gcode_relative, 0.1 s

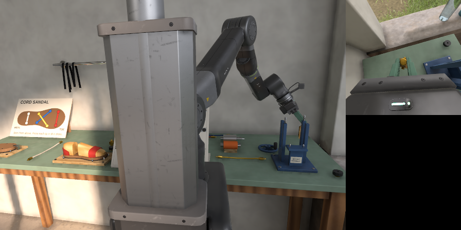R 573 -509 139, -16 -60 -78, -97 25 0, 19. Base. Camera -501 -93 458, 95 17 -25, 16 -99 -5

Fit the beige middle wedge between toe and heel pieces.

G91 G1 X10.1 Y12.1 Z14.9 A-0.3 B0.0 C0.4 S0.1
